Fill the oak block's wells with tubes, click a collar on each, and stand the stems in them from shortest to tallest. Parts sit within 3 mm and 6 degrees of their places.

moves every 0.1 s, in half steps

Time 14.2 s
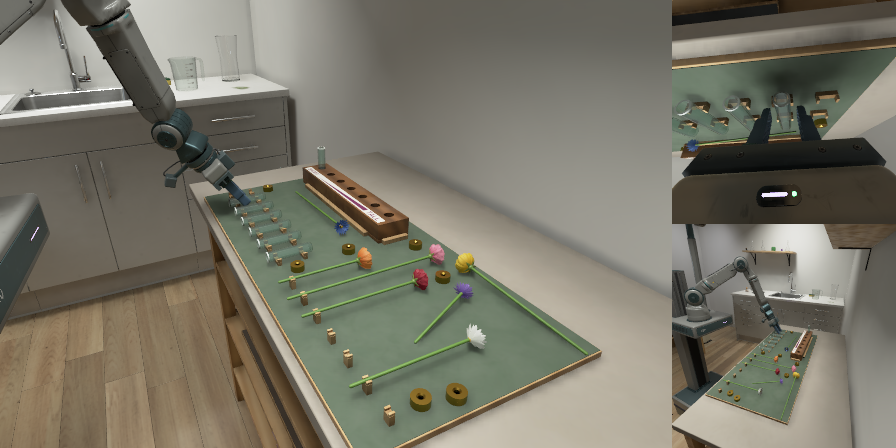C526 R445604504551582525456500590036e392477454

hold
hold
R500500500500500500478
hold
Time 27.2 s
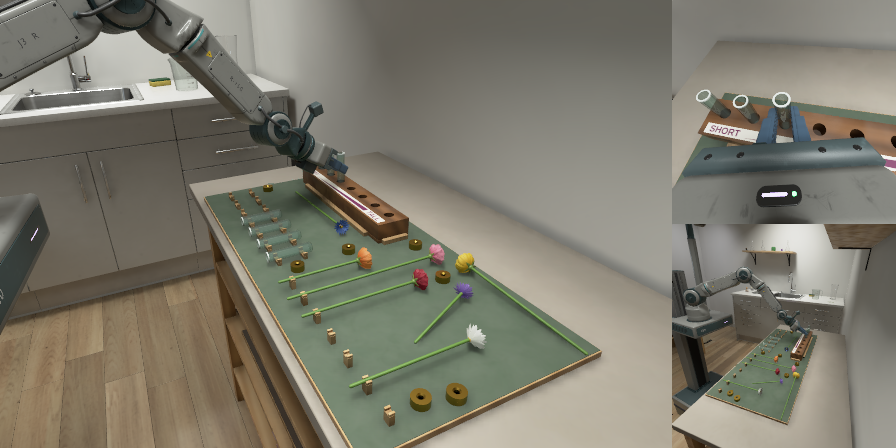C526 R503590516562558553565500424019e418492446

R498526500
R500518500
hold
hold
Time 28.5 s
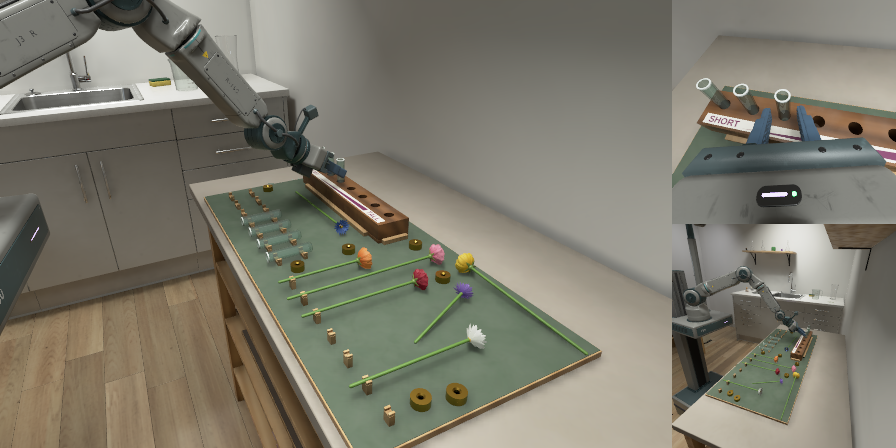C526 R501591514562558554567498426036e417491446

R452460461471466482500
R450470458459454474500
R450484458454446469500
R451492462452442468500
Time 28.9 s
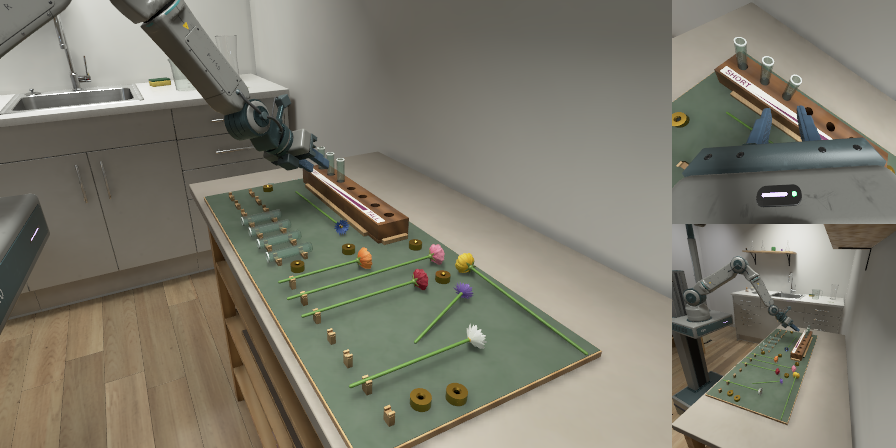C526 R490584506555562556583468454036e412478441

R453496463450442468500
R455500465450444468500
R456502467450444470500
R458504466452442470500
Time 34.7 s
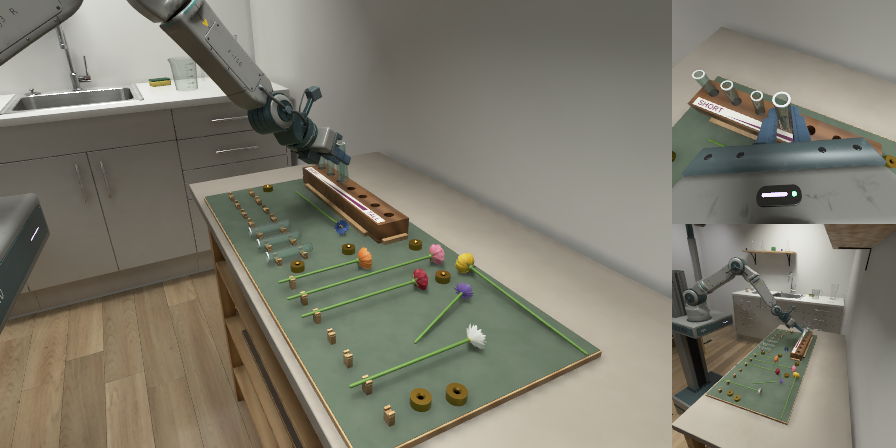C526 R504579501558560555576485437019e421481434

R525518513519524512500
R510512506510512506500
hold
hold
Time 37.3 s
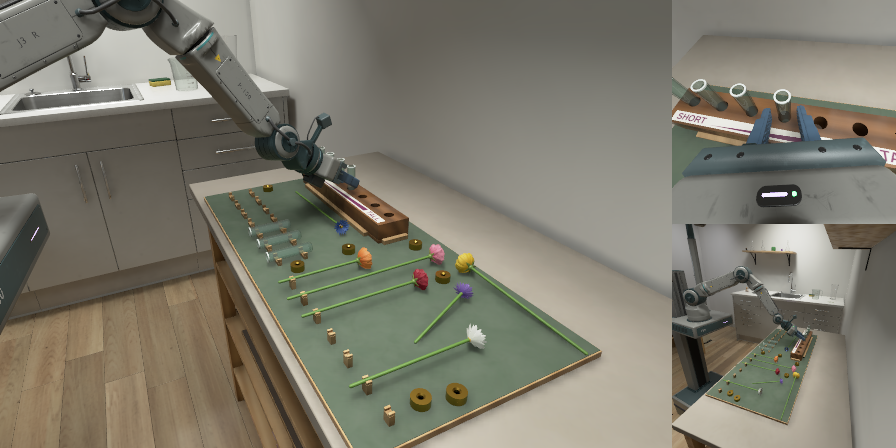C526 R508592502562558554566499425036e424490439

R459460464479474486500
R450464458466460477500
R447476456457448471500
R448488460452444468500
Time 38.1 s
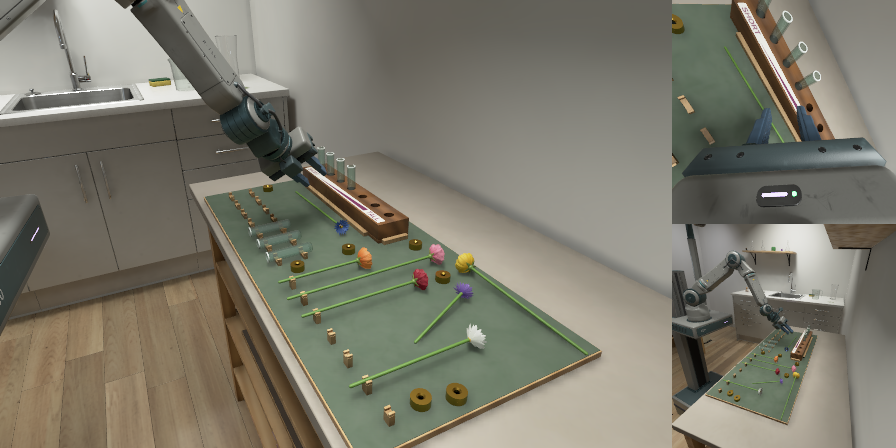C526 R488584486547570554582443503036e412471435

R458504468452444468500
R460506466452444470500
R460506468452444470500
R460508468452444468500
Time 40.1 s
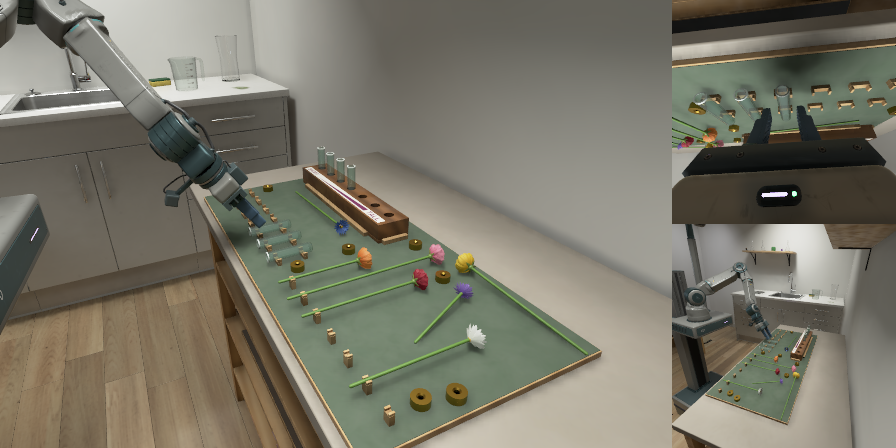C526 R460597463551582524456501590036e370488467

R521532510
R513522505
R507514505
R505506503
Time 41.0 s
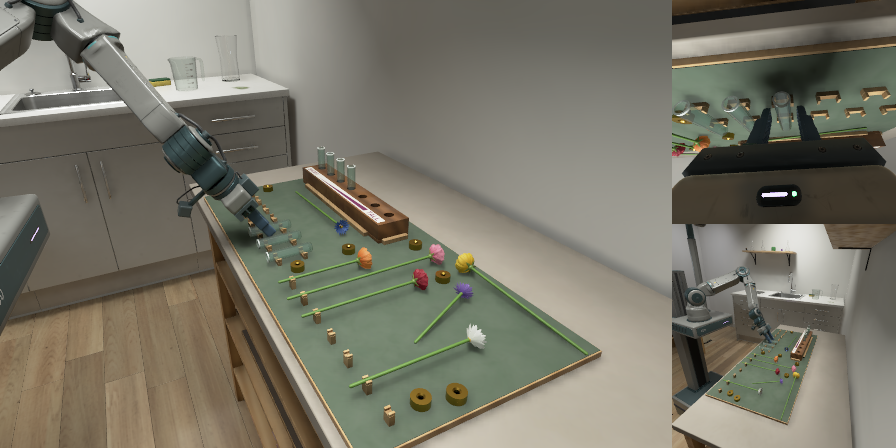C526 R464604465551582524456500590036e374493469

R500500500
hold
R500494500
R500482500502502502494
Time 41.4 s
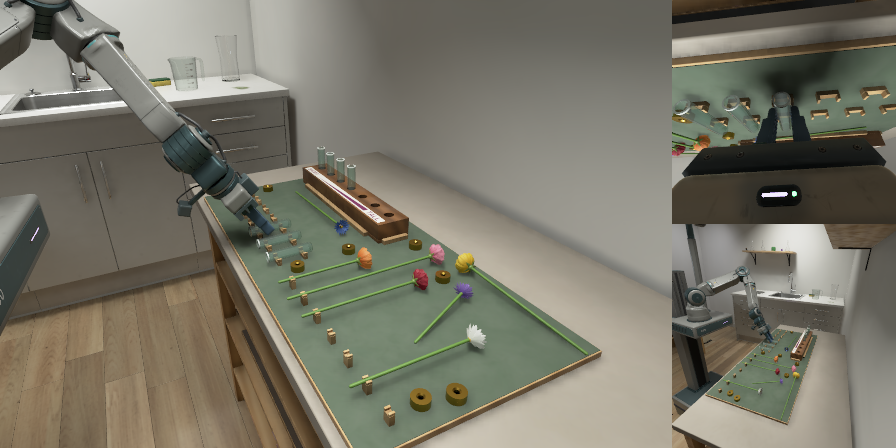C526 R464603465551582524456500590019e374493469

R505468503512512506500
R516458507521526514500
R527452512531538522500
R539452518541546528500e579420423
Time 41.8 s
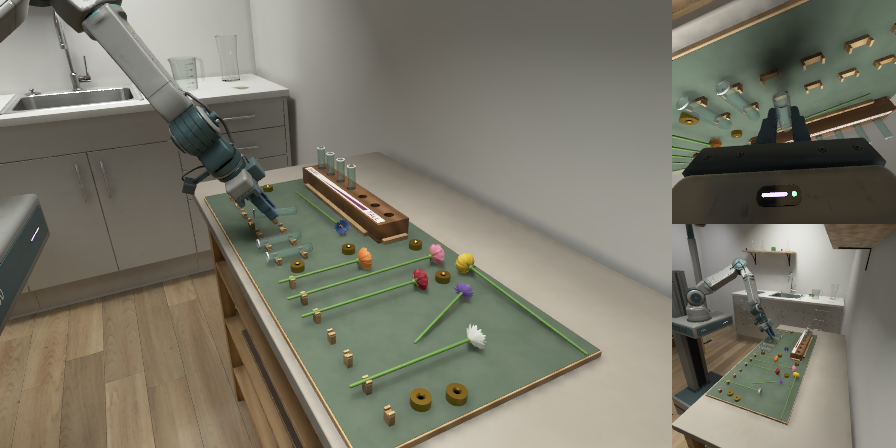C526 R468594467547583529478479595019e382480460

R544458521546552531500e581436423
R546466523546554531500
R544470521546554531500
R542474521546554531500
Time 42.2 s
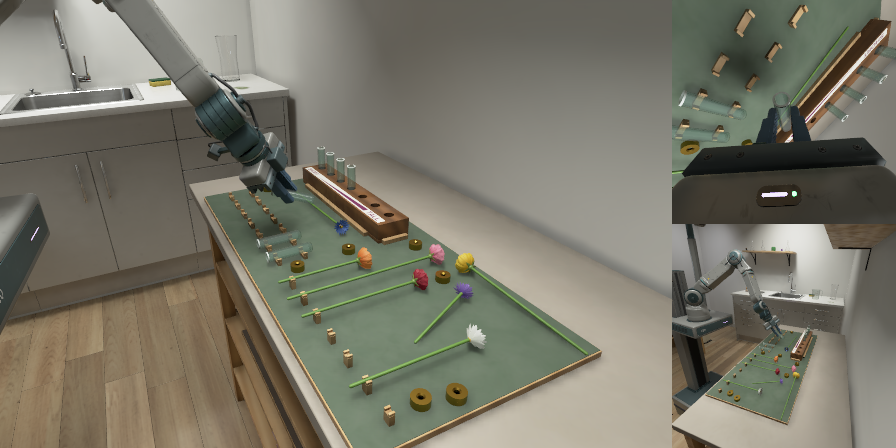C526 R478587472542582539524448582019e398469444

R542478521546554531500
R544480521546554531500
R544482521548554530500
R544482521548556530500
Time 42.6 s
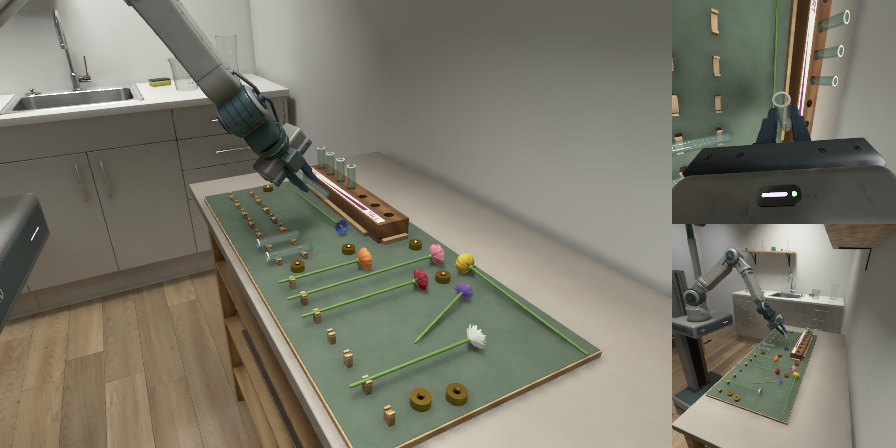C526 R487583477543576549564436543019e409468434

R544484521548556530500
R544486523548556530500
R546488523548556532500e529518485
R548488524548556532500
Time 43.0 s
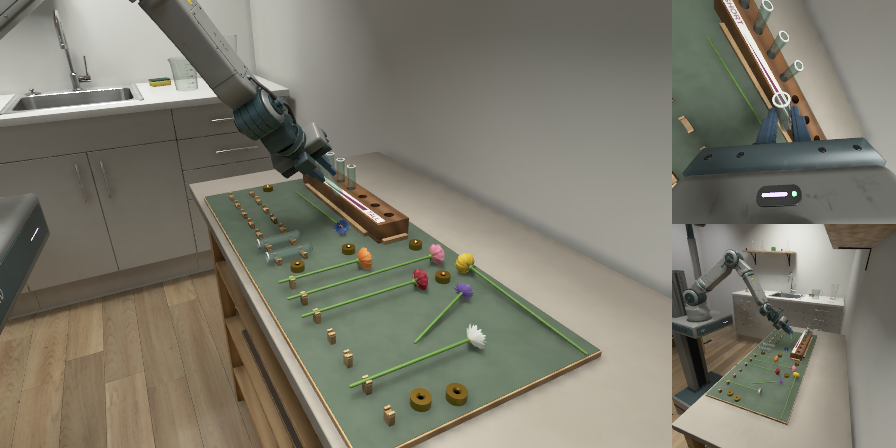C526 R496580481547569555584446495019e417471429

R549490526548556530500
R553492525546556531500
R555498527546554531500
R560502530545552529500
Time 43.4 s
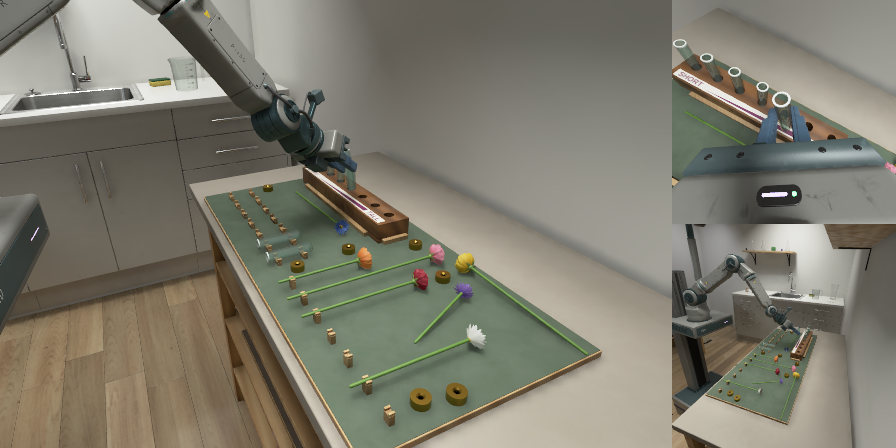C526 R509579488557561556578481441019e423476427

R551510526538544524500
R535518517524530517500
R516516509514516507500
hold
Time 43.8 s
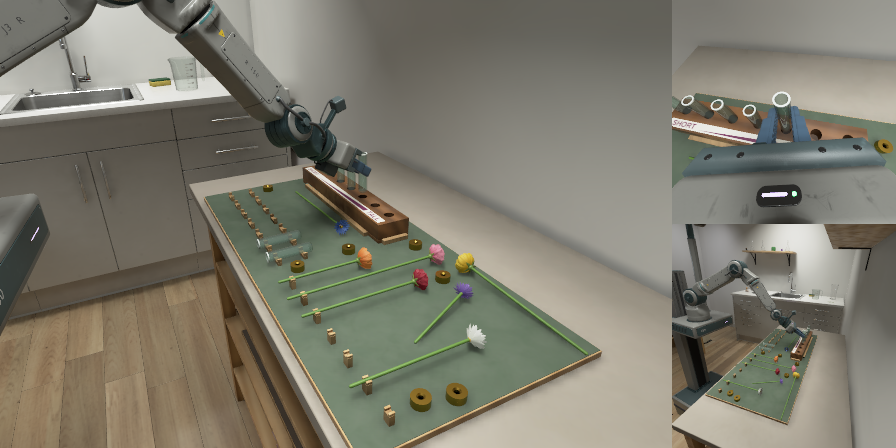C526 R516582491562557554566500425019e427483429

hold
R500500498500500500500
hold
R500500500
hold
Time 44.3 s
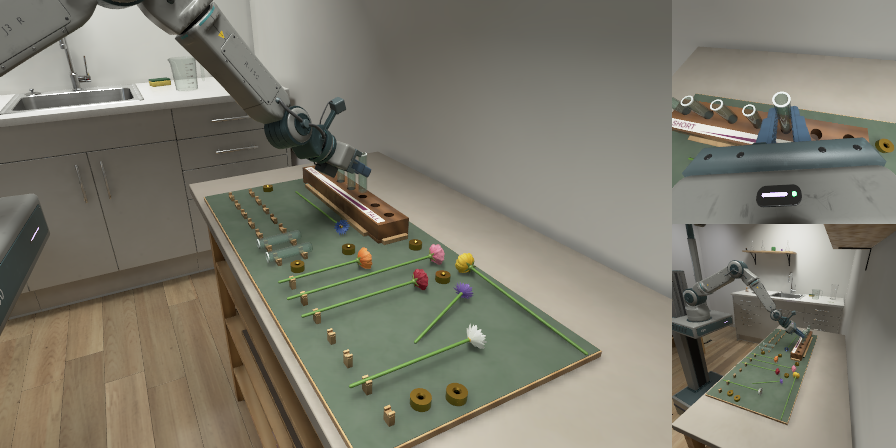C526 R515582491562557554566500425019e427484429

R500496500
hold
hold
hold
R500508500
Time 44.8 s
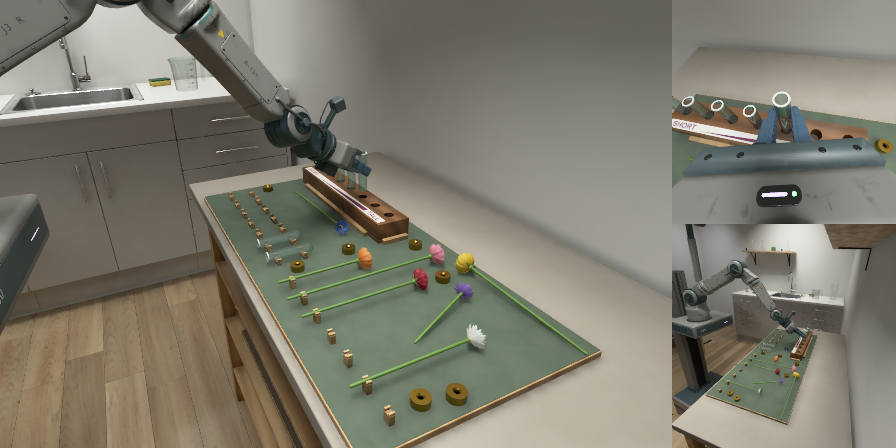C526 R515582491562557554566500425019e427483429

R500518500
R500528500
R500534500
R500536500
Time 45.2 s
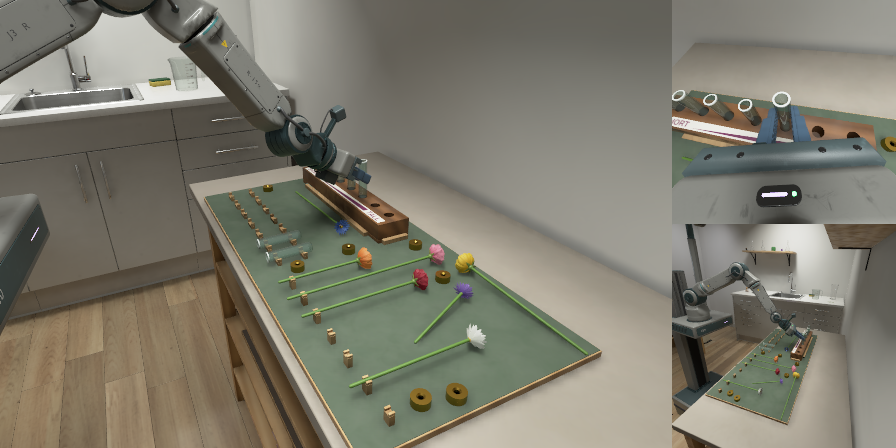C526 R515587491562557554566500425019e428487431

R500534500
R500528500
R500516500
R498508500
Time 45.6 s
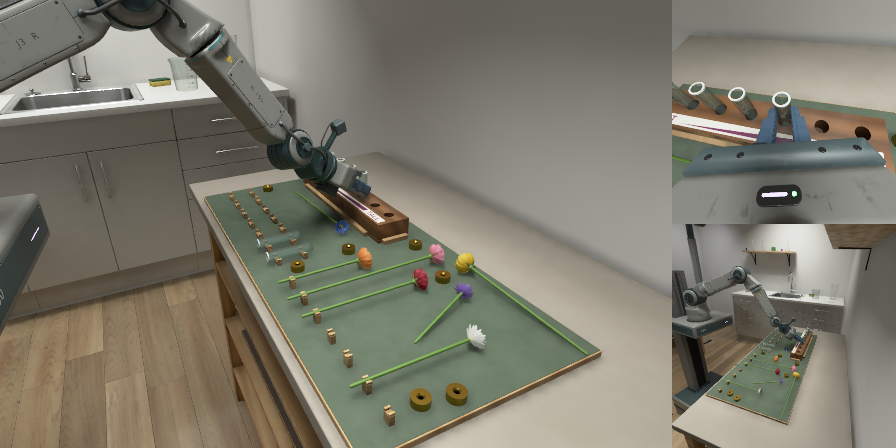C526 R516593491562557554566500425019e429491432

hold
hold
hold
R500500500500500502500
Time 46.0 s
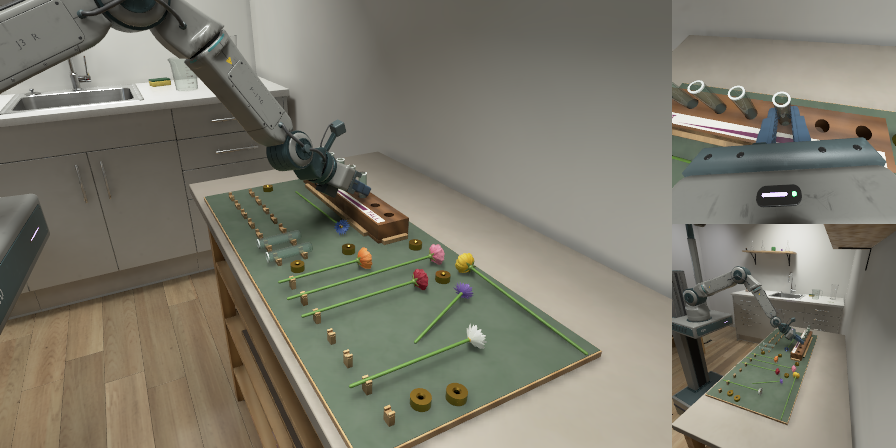C526 R515594491562557554566500425019e429492433

R500500500500500502517
hold
hold
hold
R497494495
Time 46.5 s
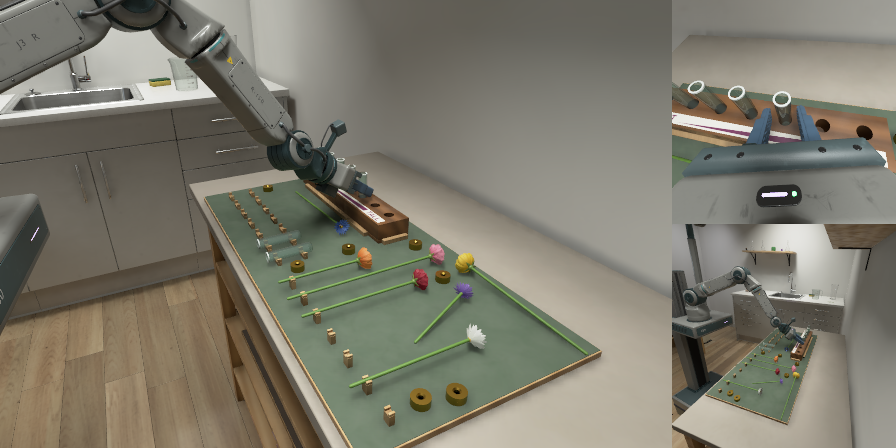C526 R515594491561558554566500425036e430492432

R490486490
R477472480493494495500
R462462469483480489500
R452460461471466482500
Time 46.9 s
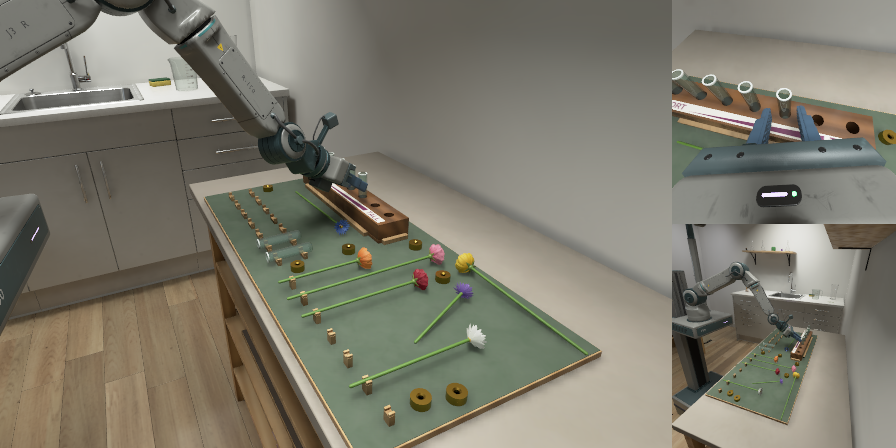C526 R510588488560558555571494429036e426484430

R449472454459454474500
R447484456452444470500
R450492460452440468500e469464501
R455496463451440466500
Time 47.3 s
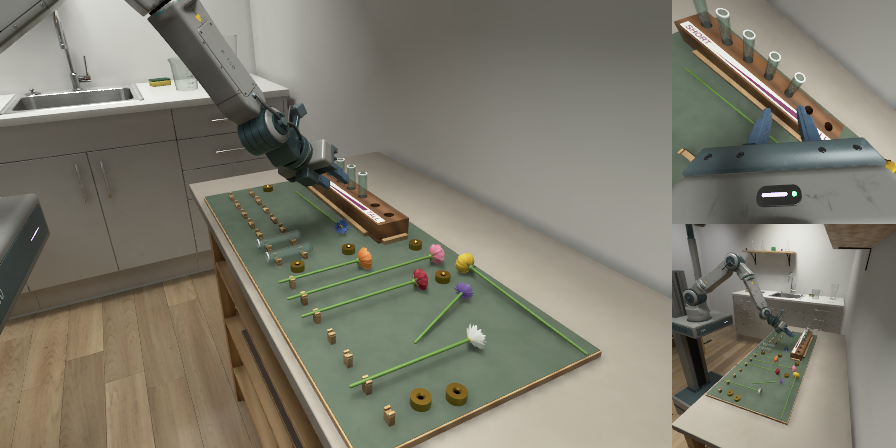C526 R500584478551565557586459469036e420474428

R455500465449442466500
R456502467450442468500
R458502466450442468500
R460504466452442468500
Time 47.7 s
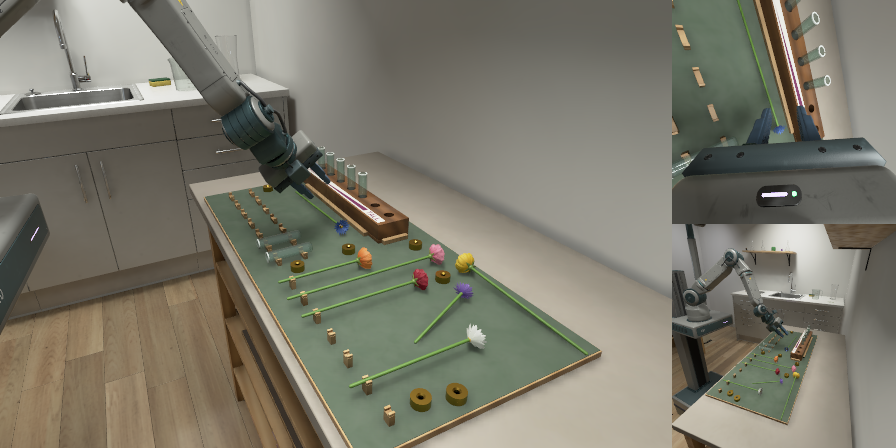C526 R491584472545572553577439518036e413469431

R460506468452444468500
R460508468452444468500
R460510468452444470500
R460510468452444470500
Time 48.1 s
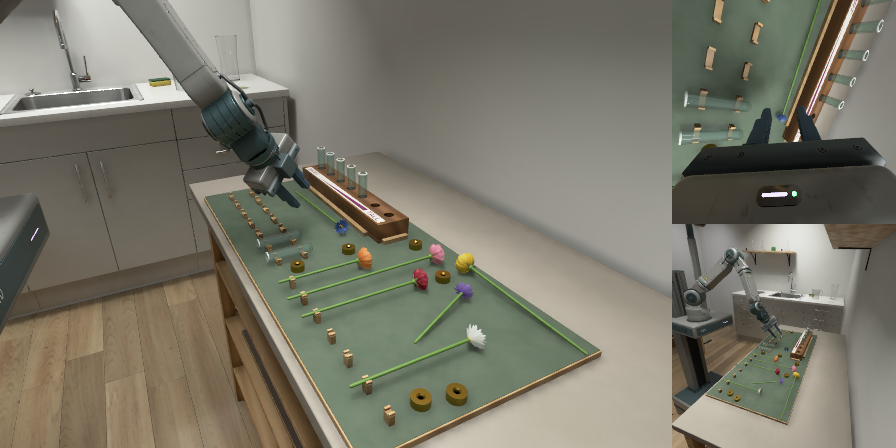C526 R481585463542580543537442572036e404467437

R460510468452444470500e445506547
R458514466452446470500
R456518467454446469500
R455522465456448469500
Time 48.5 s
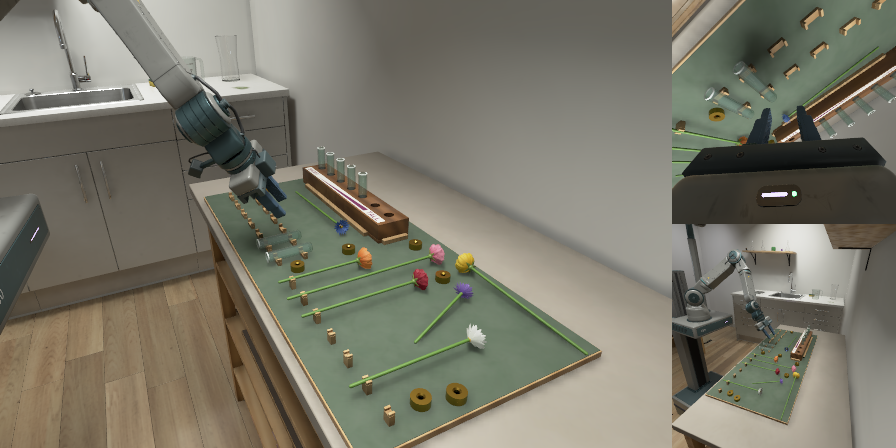C526 R472588456545583532491468594036e392469448

R455528463457448471500
R466530469464456475500
R484528481476472483500
R496522493486486491500
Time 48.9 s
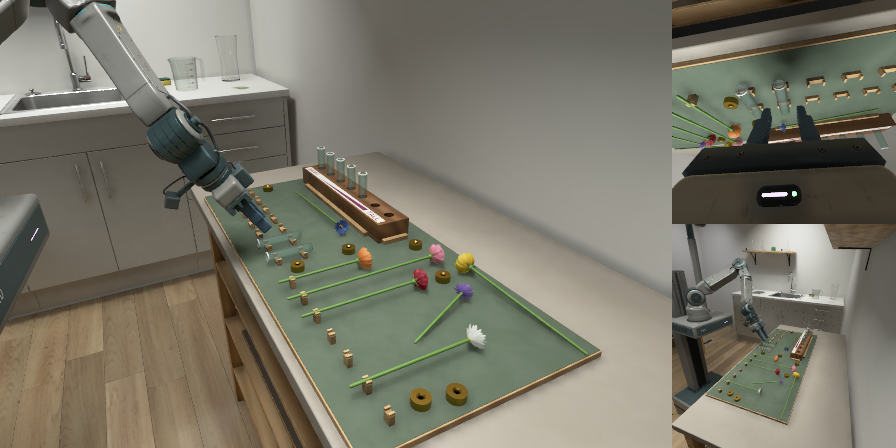C526 R465594450551582525458498591036e380481461

hold
hold
R500500500500500500500
R500500500
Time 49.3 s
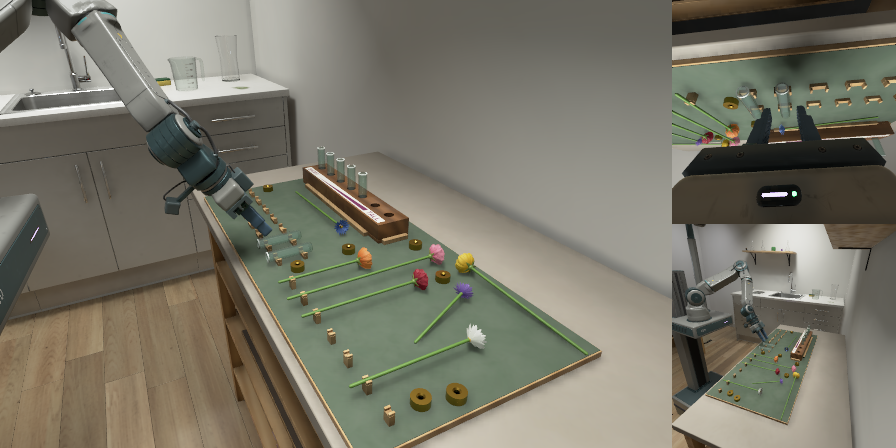C526 R465595450551582524456501590036e380484463

R504508501
R513522505
R521532510
R523534509
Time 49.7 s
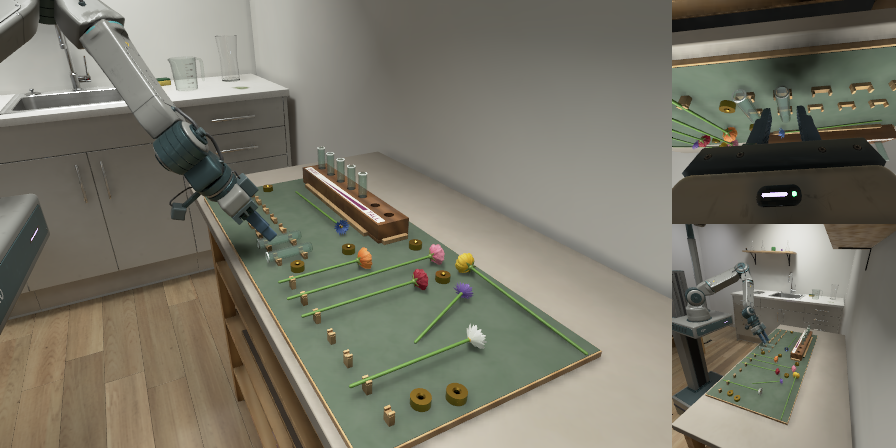C526 R468599451551582524456501590036e382488465

R518528508
R512518506
R505510503
hold
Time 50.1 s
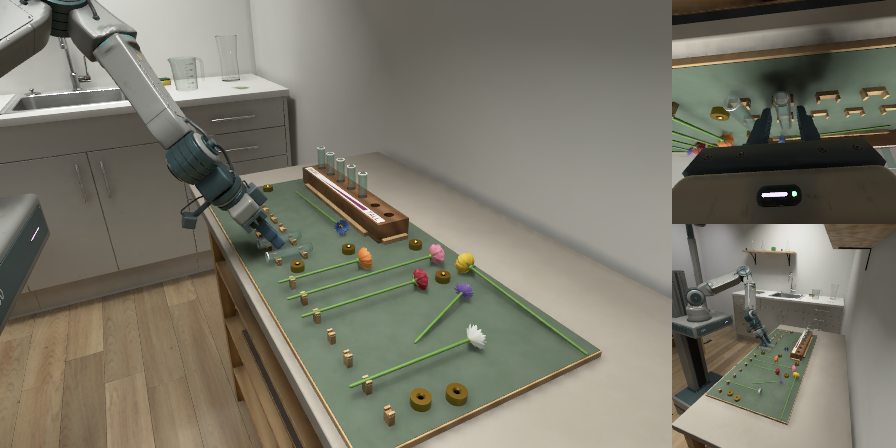C526 R470603452551582524456501590036e385492466

hold
hold
R502500500500500500478
hold
R500500500
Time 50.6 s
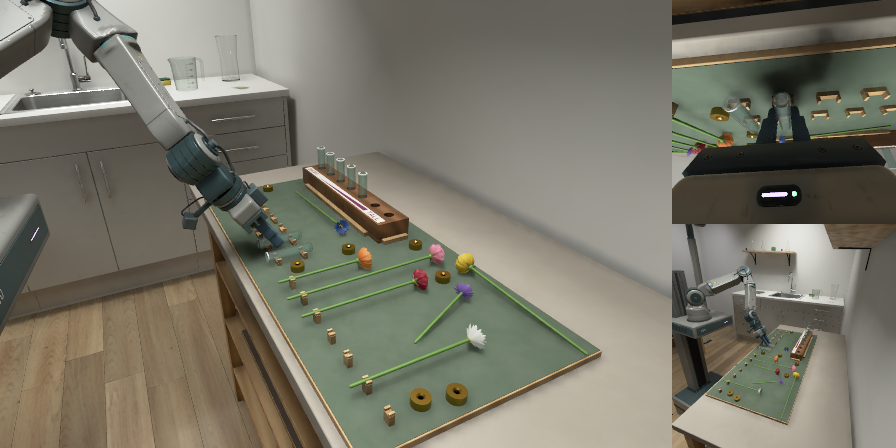C526 R471604452551582524456501590019e385492466

hold
R500494500502500502500
R500482500502502502494
R507468503510512506500
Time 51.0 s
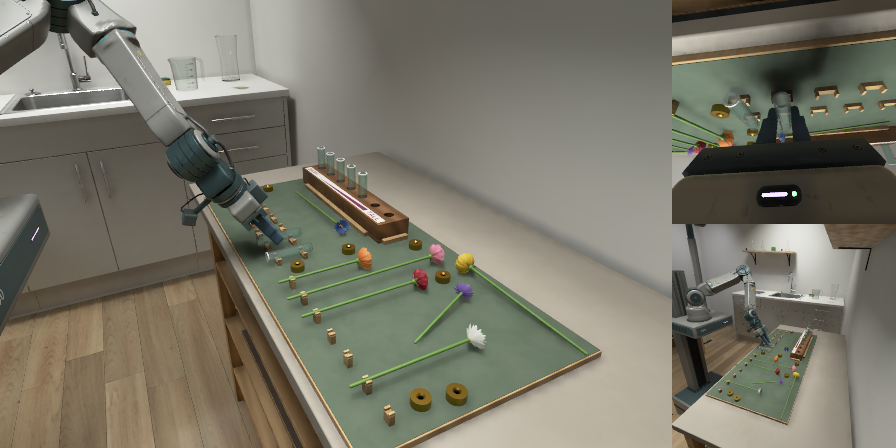C526 R471601452551582525458499591019e385490465

R514458507522526516500e530434452
R527452512534538523500
R539452518539546526500
R544458521543552529500
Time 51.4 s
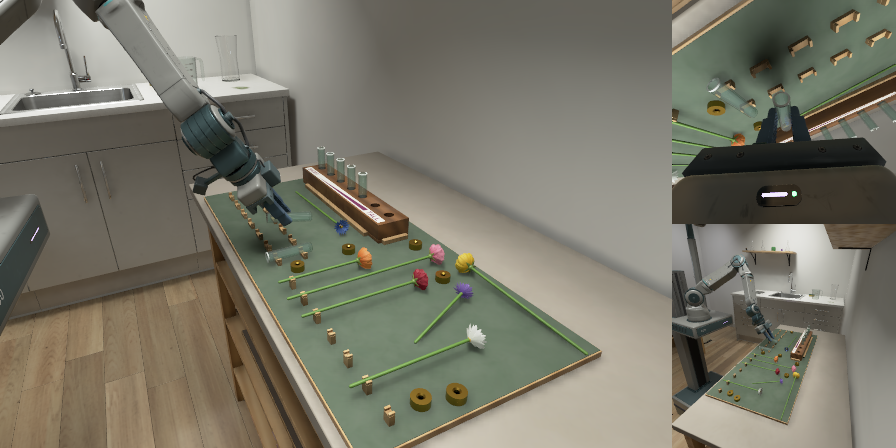C526 R477591456546583531489470595019e394475451

R544466521545552529500
R544472521545552529500
R542474521544554531500e546484449
R542478521546554531500e541492456
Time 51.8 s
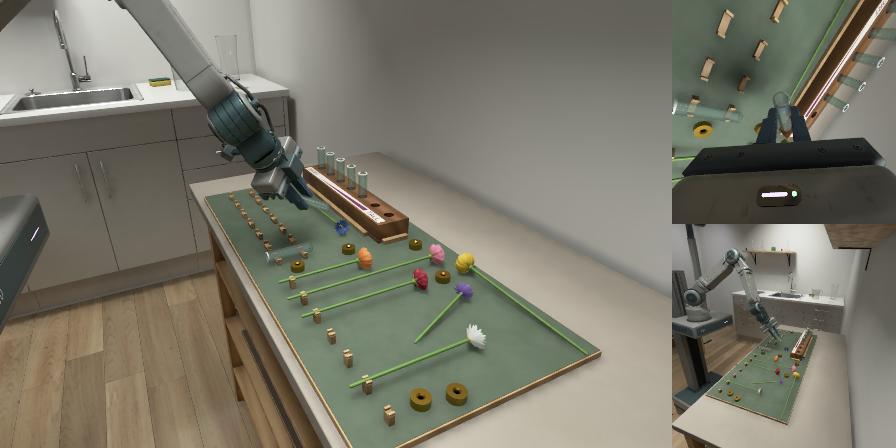C526 R486586460542581541534444575019e406468437

R540480522548554530500e540498460
R542482521548554530500e537502463
R544482523546556531500e534506468
R544484523546556533500e531510473
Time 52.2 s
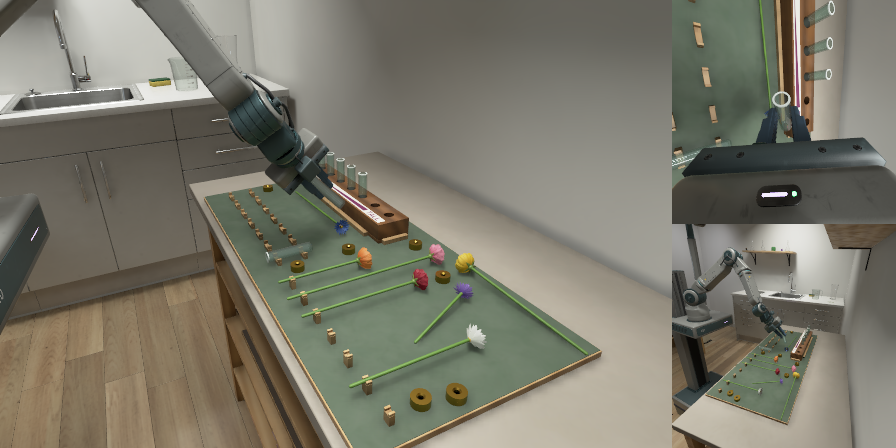C526 R494582465543575550567436538019e414469429

R544484523548556532500e530512477
R546486523548556530500e530514479
R548490524548558530500
R551492526548558532500
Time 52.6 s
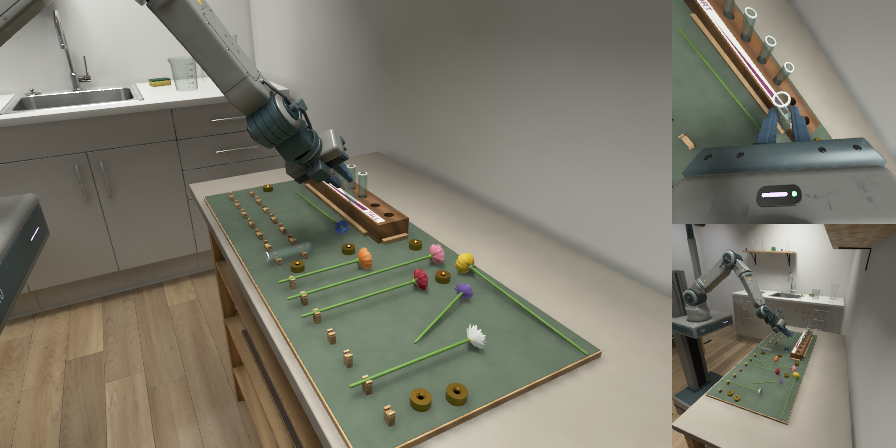C526 R506580471550566556586455476019e421472424

R553490527548556532500
R557496526548556530500
R560502530545554529500
R551510528538544524500
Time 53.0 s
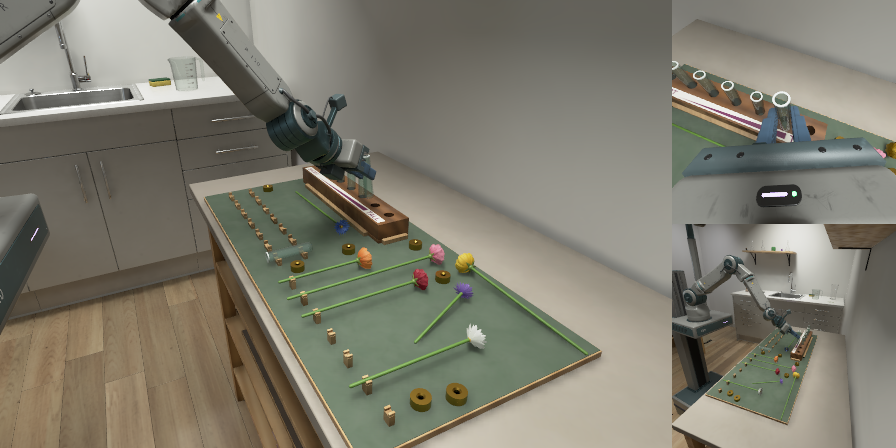C526 R518579477559559555573489433019e428478422

R535516517526530517500
R516516509514516509500
hold
R500502500
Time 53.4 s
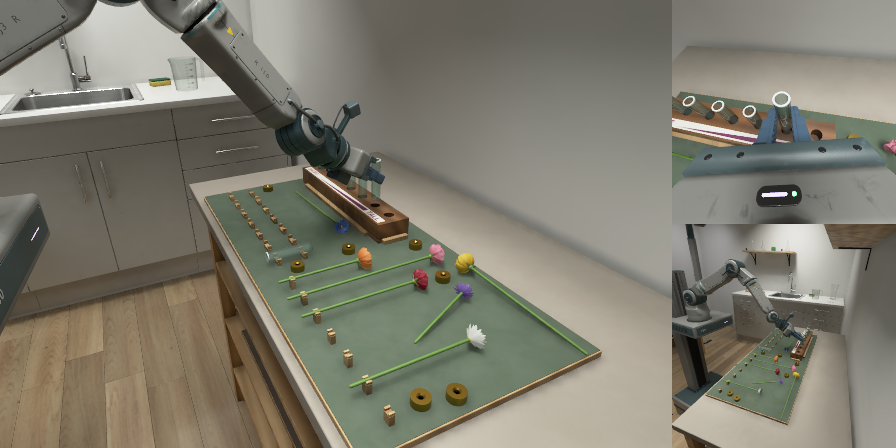C526 R522582479561558554566501425019e431483422

hold
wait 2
R500508498500502500500
R500516498
R500526500
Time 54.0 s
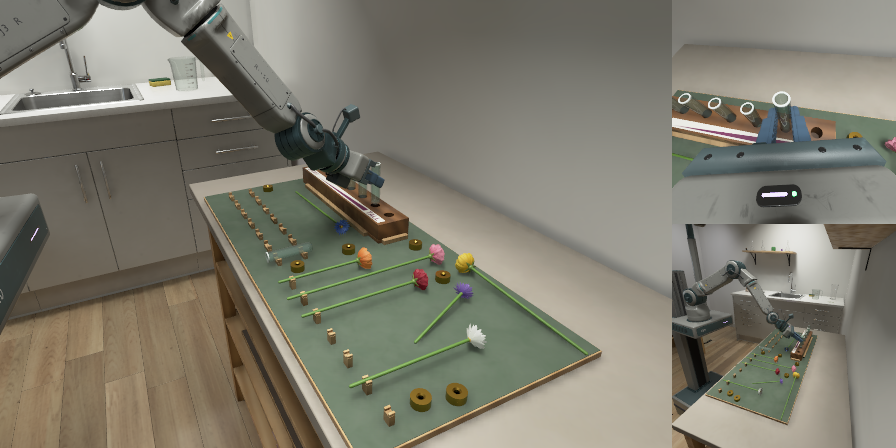C526 R522584479562558553565500424019e431484423

R500532502
R500536500
R498544500
R500552500
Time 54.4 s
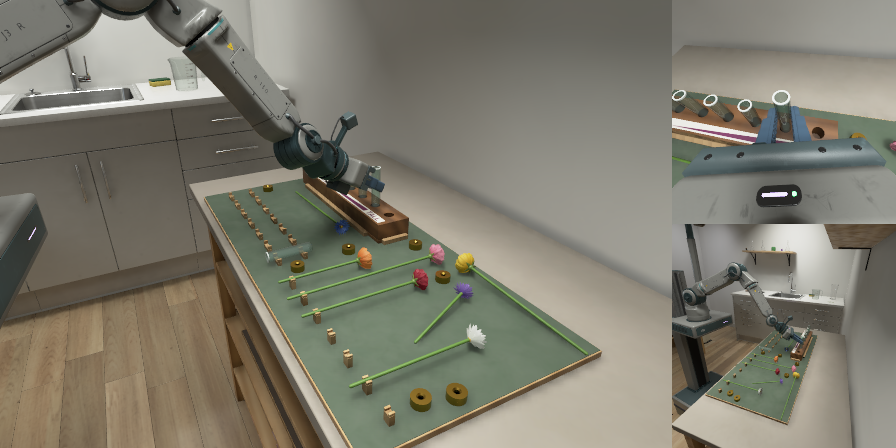C526 R522586479563555555566499424019e431487426

R498556498
hold
hold
hold
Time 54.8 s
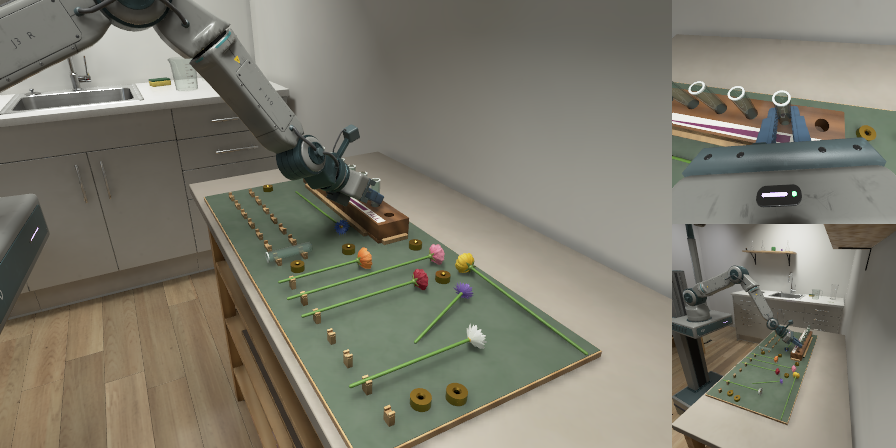C526 R521593479562558553565500424019e433491426

hold
R500498498500500500517
hold
hold
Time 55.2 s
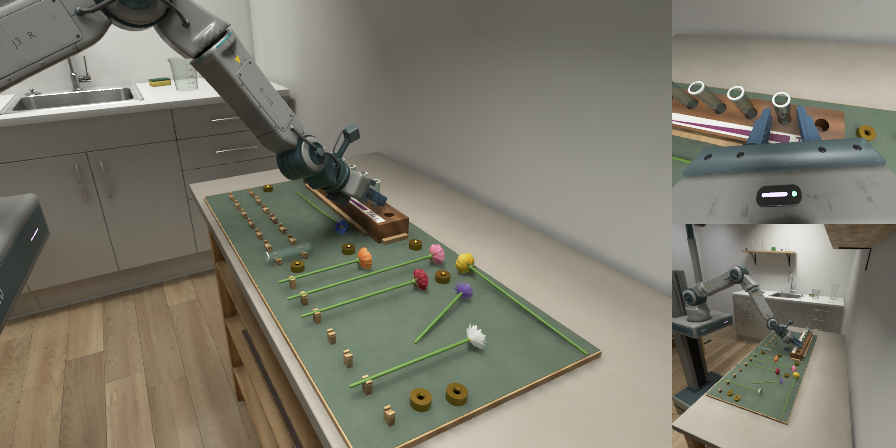C526 R521593479562558553565500424036e433491426

R500500500
hold
R495492495
R485480487498498498500
R470466474490488494500e479458497
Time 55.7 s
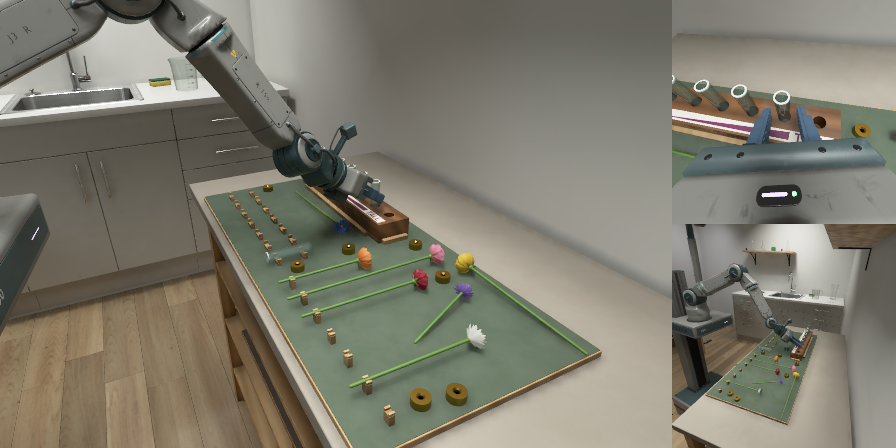C526 R520592477561558553566499425036e432488426

R460458466481476488500e472446492
R452466461469464478500e470448492
R450478460459452472500e472456494
R452488461455446471500e473466500
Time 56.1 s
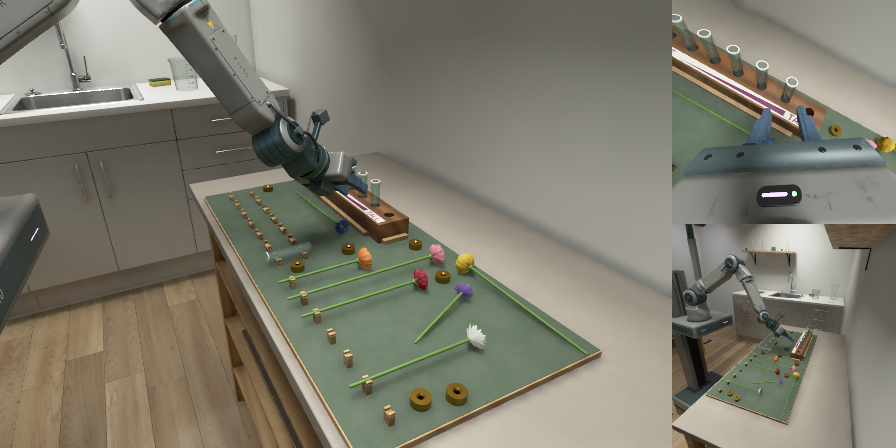C526 R510584469556561556581475447036e426478425

R455492463455446471500
R458498466455446471500
R458500468454446469500
R460502468456446469500
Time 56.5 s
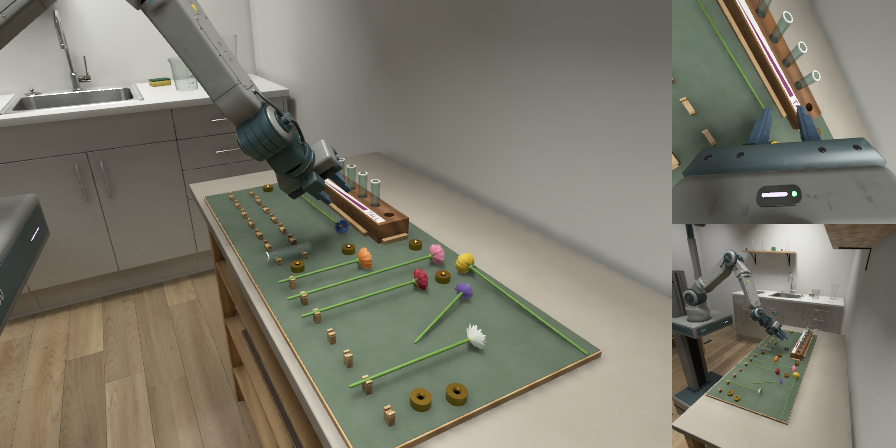C526 R500583461547570554582443502036e420472426

R461504470455446471500
R462504469455448471500
R464504469455448471500
R464506469455448471500
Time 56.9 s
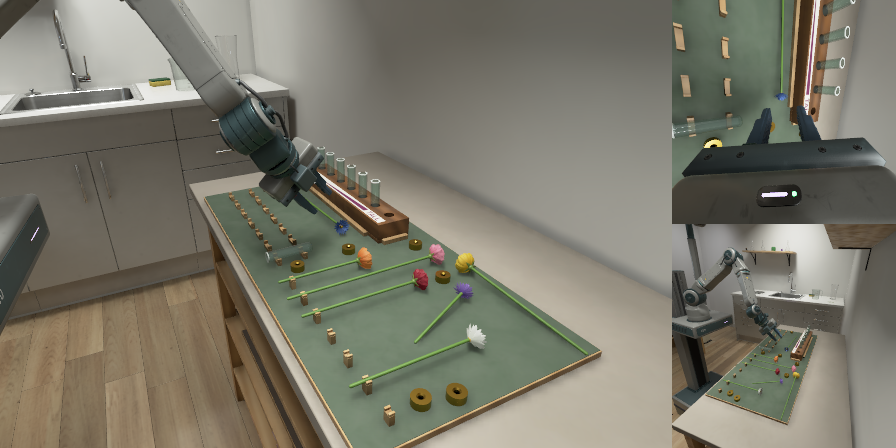C526 R492584454542577547557437552036e414469430

R465508471457448471500e466494532
R463508471457448471500e465498536
R463510471457450473500e463500535
R464512469457452473500
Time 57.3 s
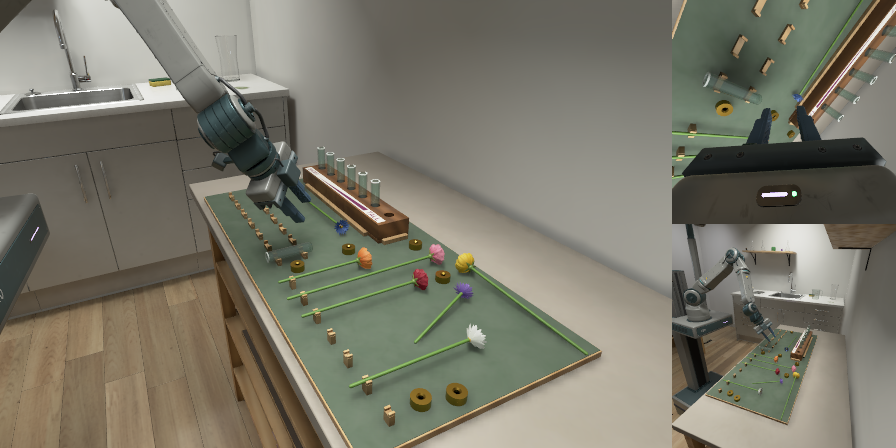C526 R484586448543582538518451585036e406468437

R464514469459452472500
R462514469459452474500
R460518468459452474500
R462524466461454474500
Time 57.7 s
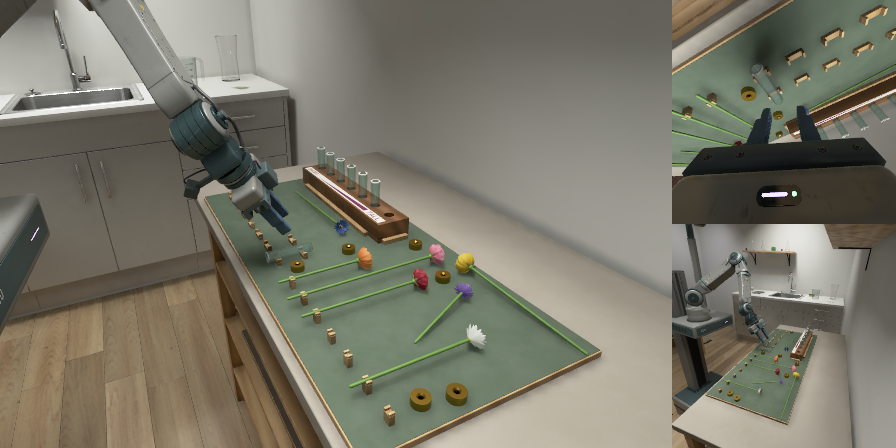C526 R475589441547583529478479595036e398471446

R464530467464456475500e458558571
R477528479471468482500
R492524492483480487500
R499516496493490495500
